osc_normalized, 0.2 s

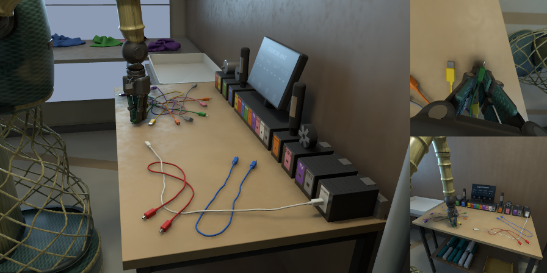R 504 -166 22, -1 0 -100, -84 54 1, 12. Base. Camera 565 -1401 523, 13 89 -43, 99 -13 2

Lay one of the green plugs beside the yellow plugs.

[-0.005, 0.003, -0.017, 0.002, 0.000, -0.005, 0.51, 0.000, 0.000, 0.000]
